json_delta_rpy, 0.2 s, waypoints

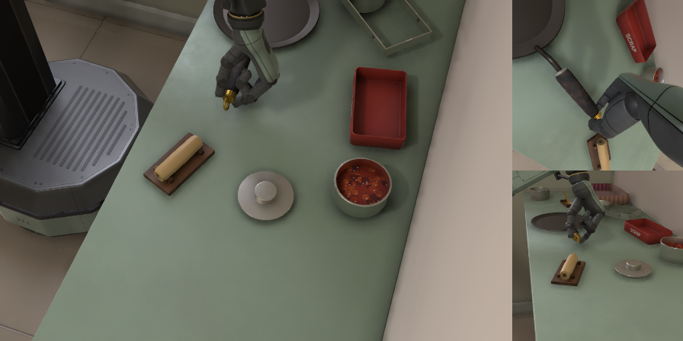R 663 -184 49, -42 -47 -78, 85 9 -52, 8, tips 20 37 148, 21 75 150, 8 53 79, -13 49 70. Camera 1010 -949 1122, -19 49 -85, 93 36 0

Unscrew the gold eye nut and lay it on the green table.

{"arm": {"position": {"x": -3.8, "y": -0.6, "z": 1.6}, "rotation": {"roll": 4.3, "pitch": -36.2, "yaw": -1.4}, "grip": 0.00, "thumb": {"thumb_x": 1.0, "thumb_y": 13.9, "thumb_z": -4.5}, "index": {"index_x": 2.0, "index_y": -14.9, "index_z": -4.7}, "middle": {"middle_x": 0.0, "middle_y": 1.0, "middle_z": -3.0}, "ring": {"ring_x": 0.0, "ring_y": 2.4, "ring_z": -2.4}}}
